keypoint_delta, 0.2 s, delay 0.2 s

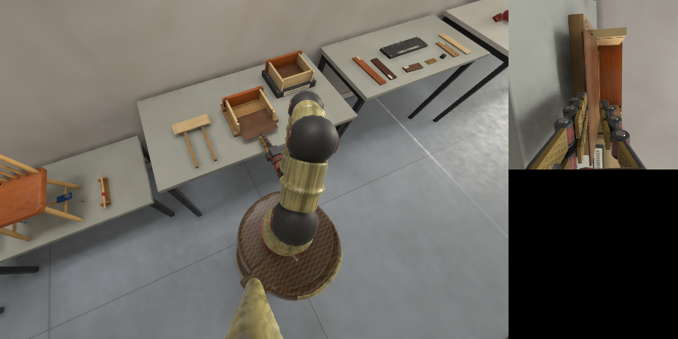R 50 940 665, -40 13 91, -6 -99 12, 17. Base. Camera 994, 0 90 43, 100 0 0

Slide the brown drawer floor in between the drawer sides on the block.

R488494528500507498499507500 B500500500
